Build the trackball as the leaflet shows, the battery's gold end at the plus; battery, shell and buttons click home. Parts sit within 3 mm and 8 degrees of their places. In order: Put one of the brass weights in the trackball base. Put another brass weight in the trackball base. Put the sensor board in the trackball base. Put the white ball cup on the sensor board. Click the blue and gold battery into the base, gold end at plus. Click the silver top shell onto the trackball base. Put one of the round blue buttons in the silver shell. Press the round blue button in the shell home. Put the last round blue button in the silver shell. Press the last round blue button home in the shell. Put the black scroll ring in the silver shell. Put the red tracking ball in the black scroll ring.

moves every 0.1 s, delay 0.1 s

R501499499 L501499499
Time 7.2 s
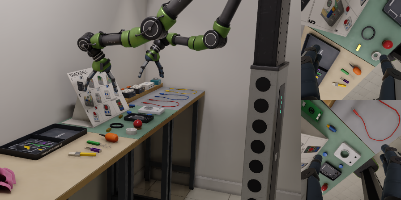C513 R504593830495600502589504545126t500425646i512574647m488574647e590535782 L443594718495600504599504511126t500575645i512426647m488426647e507518683

L501502497501497502500
L500507494502492505500
L501515486504481509500
L503521478507470514500
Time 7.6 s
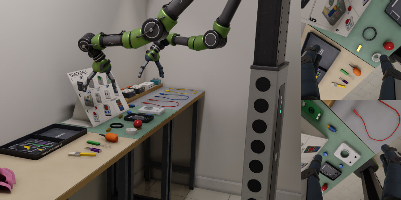C513 R504594830495600502589504545126t500425646i512574647m488574647e590535782 L443595717492600505599507516126t500575645i512426647m488426647e509519682

L508519470511460517500
L515511464514453519500
L523498462517451517500
L531486462519451515500
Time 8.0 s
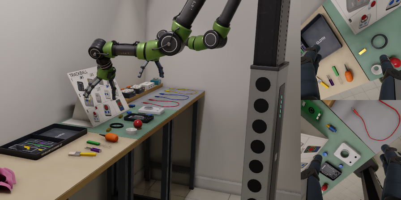C513 R504593830495600502589504545126t500425646i512574647m488574647e590535782 L444601708471595507580520557126t500575645i512426647m488426647e526533672

L532479468519457511500
L527479476516467508500
L518484485511479505500
hold
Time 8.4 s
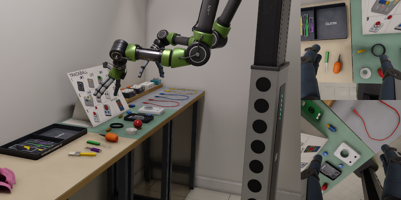C513 R504593830495600502589504545126t500425646i512574647m488574647e589535782 L454595698456589508544513589126t500575645i512426647m488426647e553542662

L504496497
hold
hold
hold
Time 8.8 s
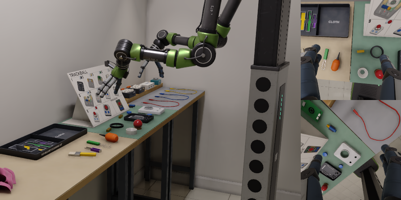C513 R504594830495600502589504545126t500425646i512574647m488574647e589535782 L455594697454588509538511592126t500575645i512426647m488426647e559543661

hold
hold
hold
L501499499
hold
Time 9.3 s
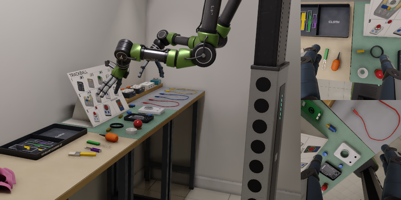C513 R504593830495600502589504545126t500425646i512574647m488574647e589535782 L455594697454588509539511592126t500575645i512426647m488426647e559543661

hold
hold
B504496500
B513487500
B524477500
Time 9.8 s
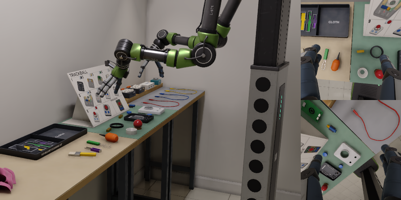C513 R504593831495600502589504545126t500425646i512574647m488574647e589535782 L455593698454588509539511592126t500575645i512426647m488426647e559543662

B530472500
B529473500
B521480499
hold
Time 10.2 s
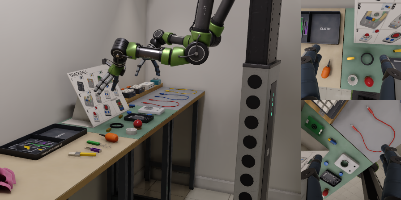C513 R497595850495600501589504545126t500425646i512574647m488574647e583535800 L448594718454589508539512591126t500575645i512426647m488426647e553543680

hold
hold
hold
hold
